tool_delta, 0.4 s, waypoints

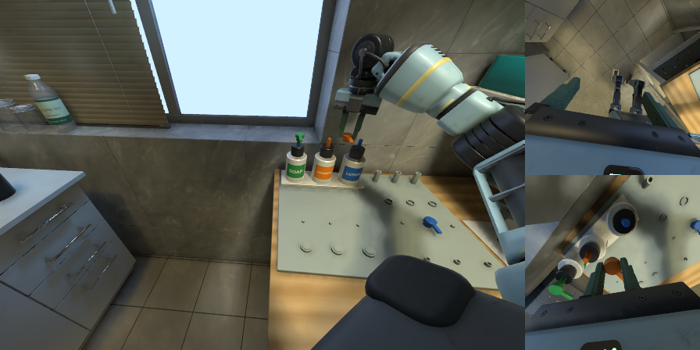R 259 234 525, -1 100 -1, 83 0 -55, 28. L -321 106 -25, 0 100 0, 84 0 54, 110. Base. Head -33 36. Camera 457, 0 59 80, 100 0 0

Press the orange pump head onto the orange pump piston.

R511453469500501500472 L500500500 B500500500
